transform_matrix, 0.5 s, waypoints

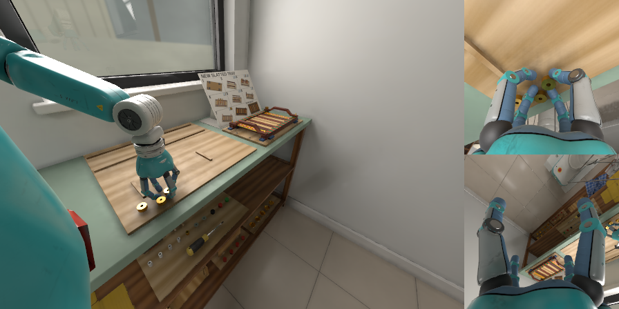R 444 -61 395, 0 0 -100, 0 100 0, 126, tips 0 -73 123, 72 0 123, 0 72 123, -72 0 123. L 246 404 21, -1 0 -100, 99 15 -1, 28, tips 0 24 123, 20 0 123, 0 -17 123, -22 0 123. Base. Head 42 32. Camera 143 60 331, 63 57 -53, 67 -74 0
right matrix: -1.000 0.000 -0.001 0.444 0.000 1.000 0.000 -0.061 0.001 0.000 -1.000 0.395; gripper: 0.126; thumb: 0.000 -0.073 0.123; index: 0.072 0.000 0.123; middle: 0.000 0.072 0.123; ring: -0.072 0.000 0.123
left matrix: -0.148 0.989 -0.008 0.246 0.989 0.148 0.003 0.404 0.004 -0.008 -1.000 0.021; gripper: 0.028; thumb: 0.000 0.024 0.123; index: 0.020 0.000 0.123; middle: 0.000 -0.017 0.123; ring: -0.022 0.000 0.123
base: 0.000 0.000 0.000
head: 0.731 0.556

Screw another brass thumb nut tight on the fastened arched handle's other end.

left matrix: -0.148 0.989 -0.009 0.246 0.989 0.148 0.003 0.404 0.004 -0.008 -1.000 0.021; gripper: 0.018; index: 0.011 0.000 0.123; middle: 0.000 -0.007 0.123; ring: -0.021 0.000 0.123
